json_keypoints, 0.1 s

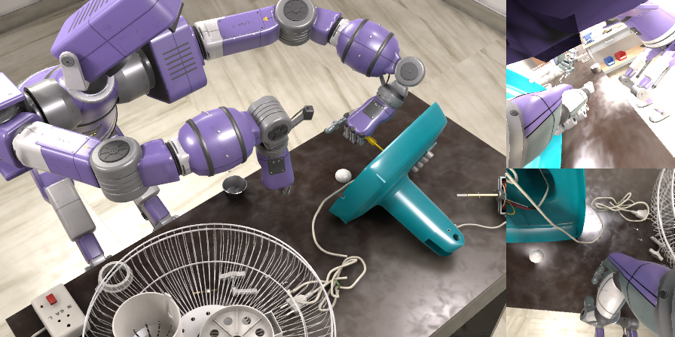R 441 252 89, -62 36 -70, 66 -26 -71, 16, tips 17 25 106, 17 68 107, 6 44 74, -10 40 66. L 443 473 25, -15 -16 -98, -9 98 -15, 0, tips 54 -100 78, 23 -46 56, 5 -44 52, -12 -42 48. Camera 1203 -369 1143, -55 40 -73, 61 79 -3
{"right": {"points": [514.6, 209.5, 173.7, 429.1, 256.8, 101.8, 452.5, 247.4, 76.7], "thumb": [16.8, 25.4, 106.3], "index": [17.4, 68.4, 107.4], "middle": [6.3, 43.5, 73.9], "ring": [-9.9, 40.0, 66.1]}, "left": {"points": [461.4, 492.5, 141.7, 442.3, 483.1, 23.2, 444.1, 463.4, 26.1], "thumb": [54.3, -99.6, 77.9], "index": [22.9, -45.7, 55.6], "middle": [4.8, -43.7, 51.8], "ring": [-12.5, -42.3, 47.9]}}

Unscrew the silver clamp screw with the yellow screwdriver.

{"right": {"points": [514.5, 209.5, 173.8, 429.0, 256.8, 101.8, 452.2, 247.4, 76.8], "thumb": [16.9, 25.6, 105.7], "index": [17.6, 68.6, 107.9], "middle": [6.3, 43.5, 74.0], "ring": [-9.9, 40.0, 66.2]}, "left": {"points": [459.2, 504.0, 141.2, 445.5, 465.5, 28.0, 449.3, 447.4, 35.4], "thumb": [54.9, -99.5, 78.0], "index": [23.1, -48.1, 55.1], "middle": [4.9, -47.6, 52.5], "ring": [-13.1, -43.9, 45.8]}}
